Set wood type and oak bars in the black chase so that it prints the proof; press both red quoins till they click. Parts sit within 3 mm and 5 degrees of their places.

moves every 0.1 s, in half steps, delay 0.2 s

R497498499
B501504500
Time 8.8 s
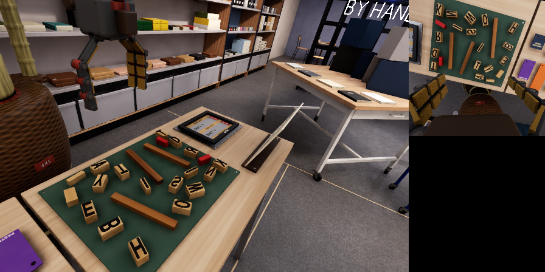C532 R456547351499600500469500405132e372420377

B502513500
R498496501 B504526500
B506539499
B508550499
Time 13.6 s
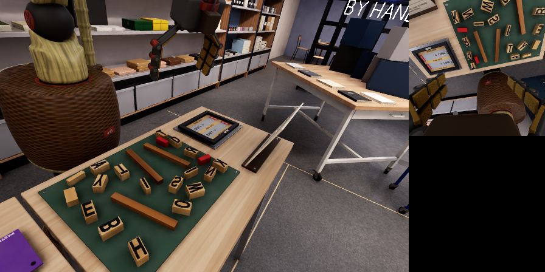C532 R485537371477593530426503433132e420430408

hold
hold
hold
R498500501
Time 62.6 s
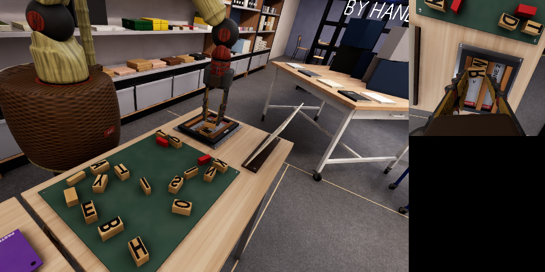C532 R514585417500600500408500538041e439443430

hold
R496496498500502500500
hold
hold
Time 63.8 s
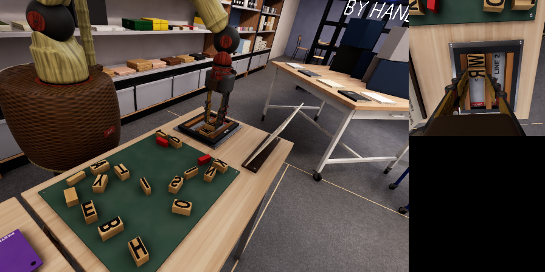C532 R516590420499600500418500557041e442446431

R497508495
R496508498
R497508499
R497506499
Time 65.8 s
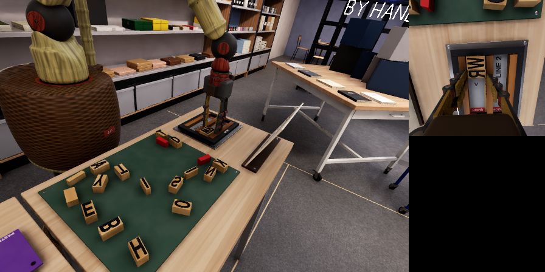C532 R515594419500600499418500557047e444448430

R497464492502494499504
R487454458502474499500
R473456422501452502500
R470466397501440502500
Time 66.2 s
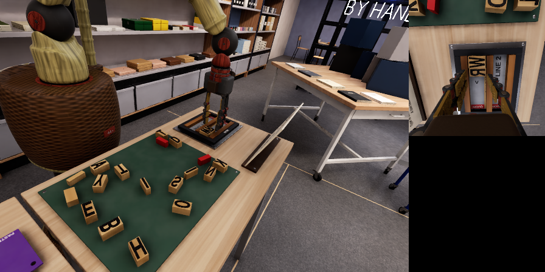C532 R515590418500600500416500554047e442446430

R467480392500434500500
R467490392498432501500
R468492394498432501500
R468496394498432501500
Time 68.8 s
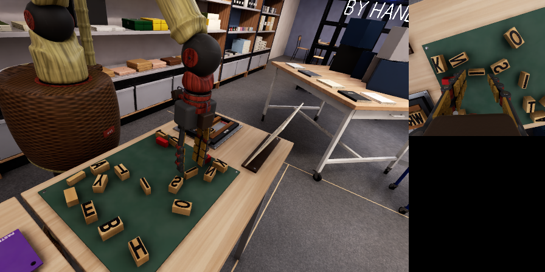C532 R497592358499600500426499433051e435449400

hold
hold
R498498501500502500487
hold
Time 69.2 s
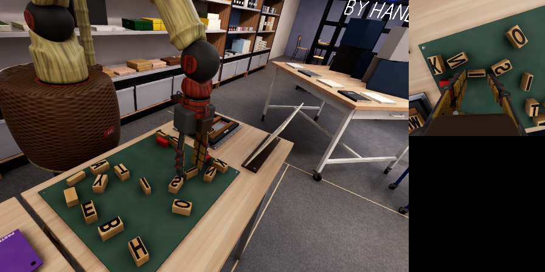C532 R497594358499600500426499433051e435450399

R498496501500500500500
hold
R498496501
hold
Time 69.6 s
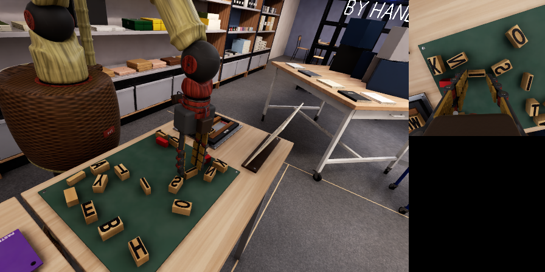C532 R497594358499600500425499433042e435450399

hold
R498496501500500500496
hold
hold
R498498501
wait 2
R498480501
R500462507500504500500
R509448535499518498500
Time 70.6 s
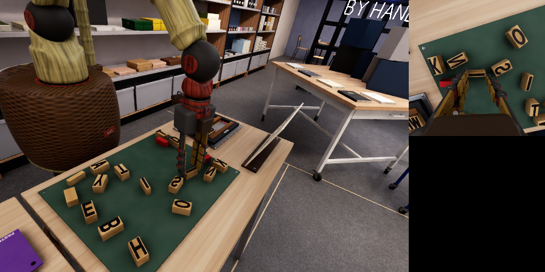C532 R497594358499600500425499433041e436450399

R518448567500538500500
R528462597500554500500
R536478615500564500500
R538490623502570499500
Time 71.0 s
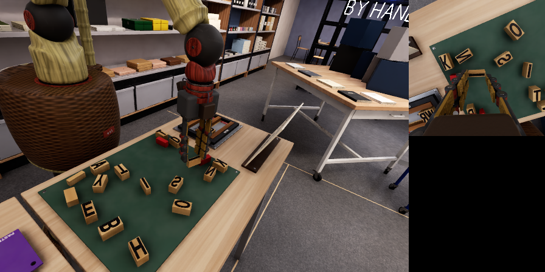C532 R499586365500600499417499444041e433445405

R536494623502572499500
R535496621502572499500
R535498621502572499500
R536504620503572498500
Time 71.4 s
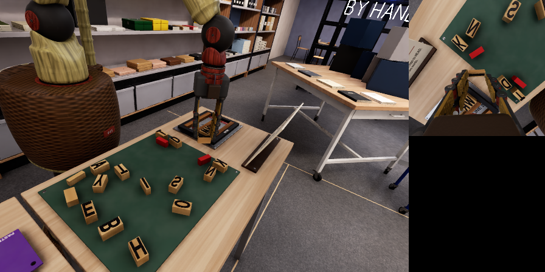C532 R507583390499600498400499490041e435442418

R534510617503568498500
R527516595503556498500
R518520567502540499500
R509512532502522499500
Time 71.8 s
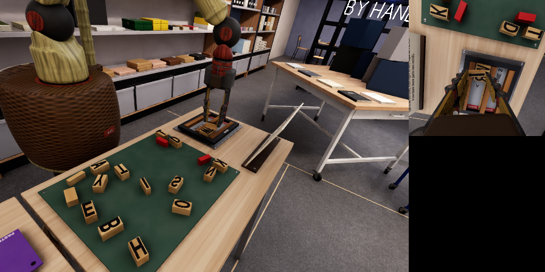C532 R515584415500600499408500540041e439444429

R503502508
R497496499502502499500
R496496498
R497498499
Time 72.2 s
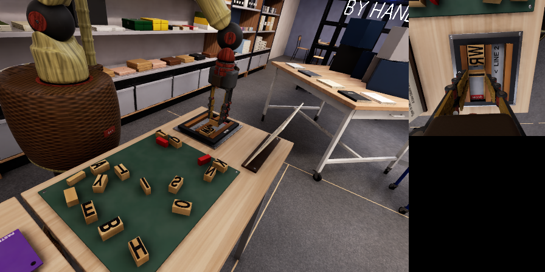C532 R519588424500600499418500557041e442446433

R499502498
R499506498502500499500
R496508498
R496510498
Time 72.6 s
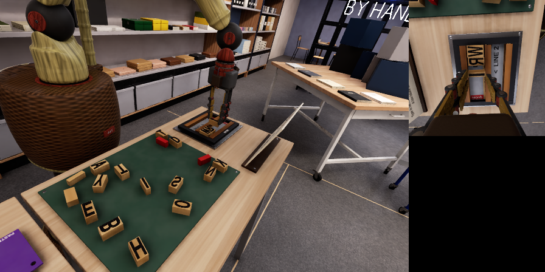C532 R518588424500600499418500557041e443446433

R496508498
R497508499
R497508499
R496508498
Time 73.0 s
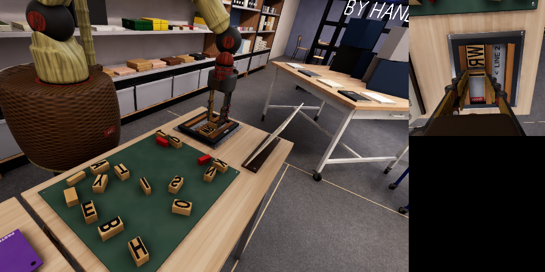C532 R518591424500600500418500557041e444447433

R498506497
R499508498
R497506499
hold
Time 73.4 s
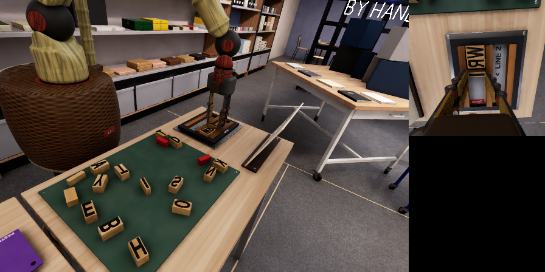C532 R518593424500600500418500557041e445448432

R497498499500500500510
R497496499500500500506
hold
hold
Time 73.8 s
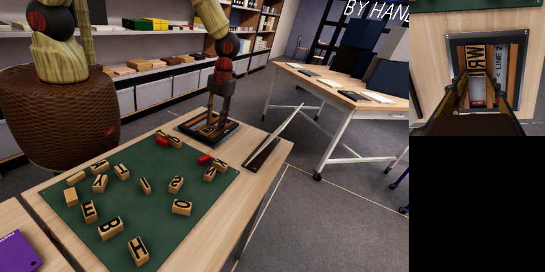C532 R518594424500600500418500557041e445449432

hold
hold
hold
hold
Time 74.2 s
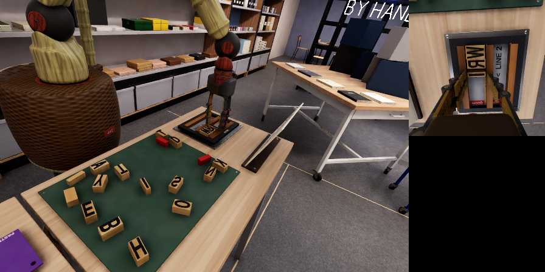C532 R518594424500600500418500557047e445449432

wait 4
R495496496
hold
hold
hold
R499480498
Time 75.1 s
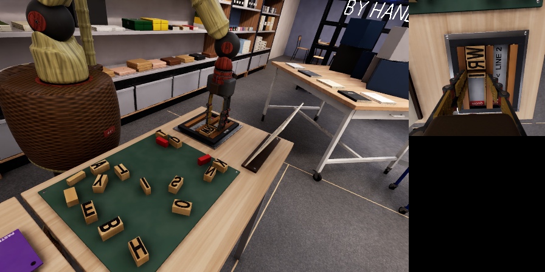C532 R518594424500600500418500557047e445449432

R493464493500500500504
R467456464500502500500
R439460433500504500500
R421470413500506500500
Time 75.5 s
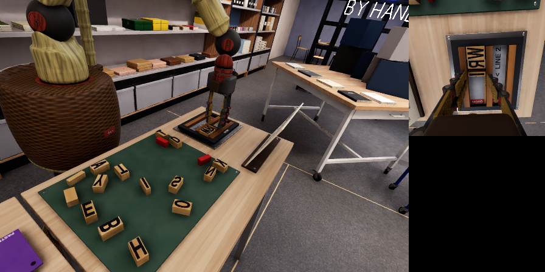C532 R518591423500600500418500557047e443447432

R418480408500506500500
R418490408501506502500
R418492408499506503500
R418494408498508501500
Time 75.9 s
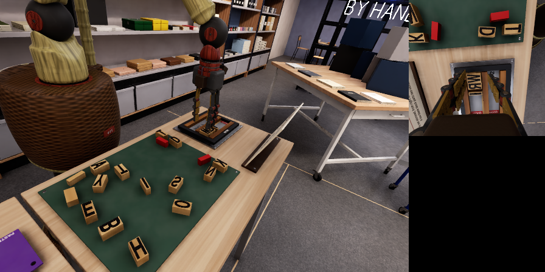C532 R503585408501600500420500560051e432440425

R416496409498506501500
R416498409498506501500
R415498408498506501500
R415500408498506501500
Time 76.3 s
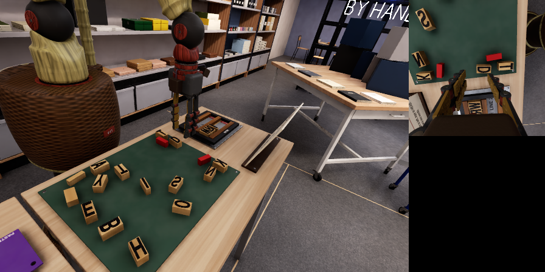C532 R486584389501600501423500564051e422436417

R418500408498506501500
R416504409499506503500
R420508412499506503500e482502452
R433512427497506502500
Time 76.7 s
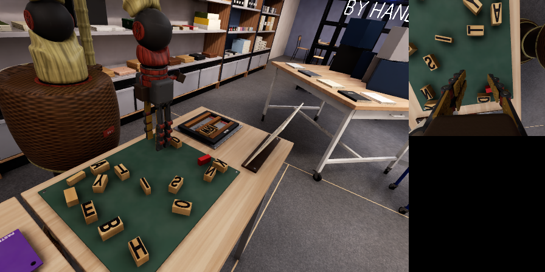C532 R469584370501600501426500567051e414434410

R450512447497504502500
R472508473
hold
hold
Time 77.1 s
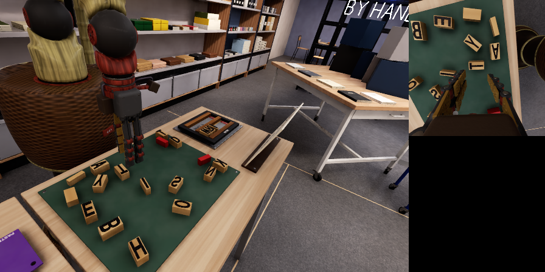C532 R455587355500600501429499570051e410435401

hold
hold
hold
R499498503
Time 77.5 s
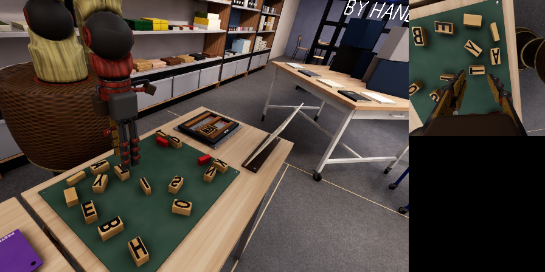C532 R454587354500600500429499570051e410435401

hold
R498498504
hold
hold
hold
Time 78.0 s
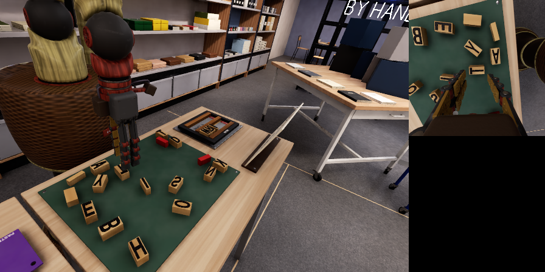C532 R454587354499600500429499570051e410435401

R501512502
R501528502
R499532503
R499524503
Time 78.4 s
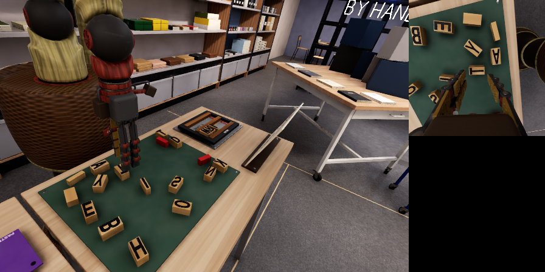C532 R454589354499600500429499570051e410436400

R499512503
R497506502
R498500501
hold
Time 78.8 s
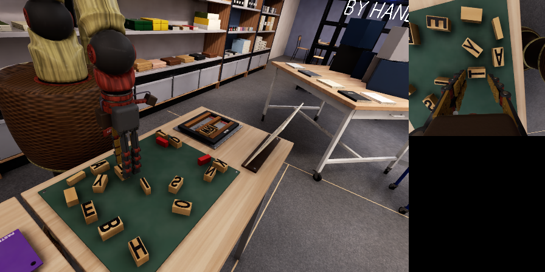C532 R454594354499600500429499570051e413439398

hold
R499498503500500500487
hold
R498496501
hold
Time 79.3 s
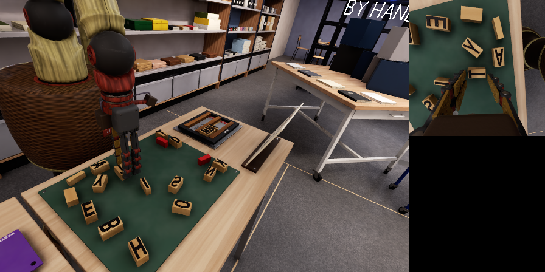C532 R454595354499600501429499570051e413439397

hold
hold
hold
hold
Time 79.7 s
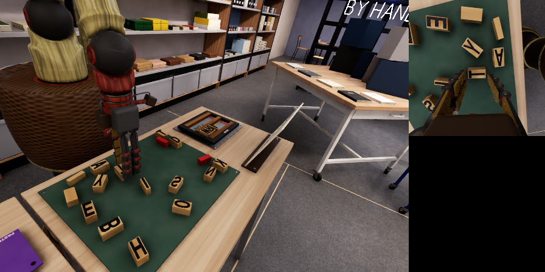C532 R454595354499600501429499570049e413439397

hold
hold
hold
R499498503499500498496
hold
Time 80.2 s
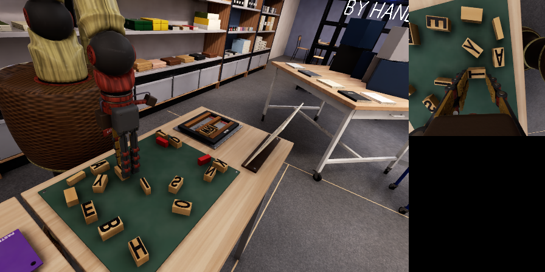C532 R454595354499600501429499570041e413439397

hold
hold
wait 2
R497482502
R502466506
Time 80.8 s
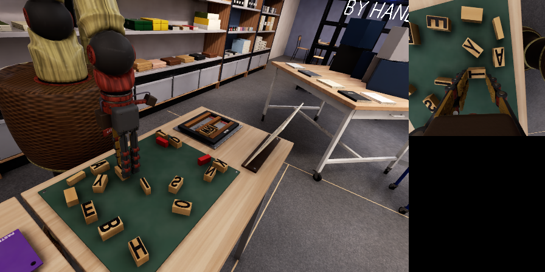C532 R454595354500600500429500570041e413439397

R518452524
R538450547501498502500
R558462570501494502500
R571476582500494500500
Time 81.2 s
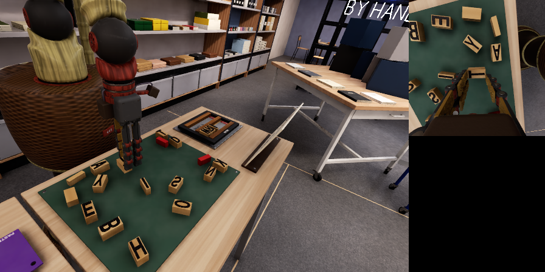C532 R457588357500600500429500570041e411436401

R577488588502494499500
R578490590502494499500
R576494589502494499500
R576494589501494497500
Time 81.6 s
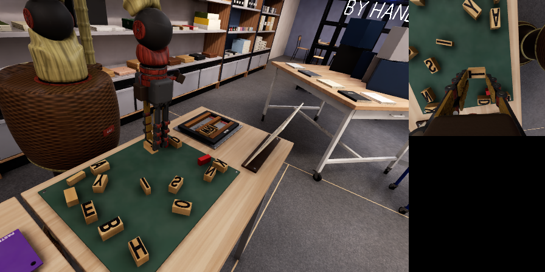C532 R472584374499600500426499567041e416434410

R577494591502494496500
R577496591503494498500
R576500589
R577500588502494499500
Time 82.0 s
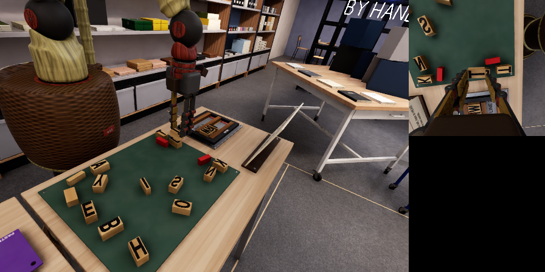C532 R488583392499600499423500564041e423435418

R577502588502494499500
R577502588502494499500
R576506586503494498500
R572508584502494496500
